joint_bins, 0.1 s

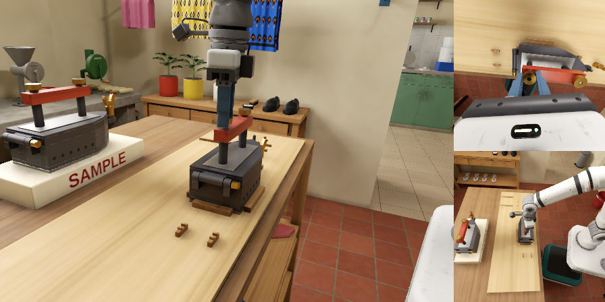R joints -12 16 111 0 53 165, 513 99 1003, 0 0 -100, 45 -89 0, 27. Torso joints 472. Camera 175 529 1139, 57 -75 -34, -78 -62 5

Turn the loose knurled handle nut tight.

128 128 128 128 128 128 85 128
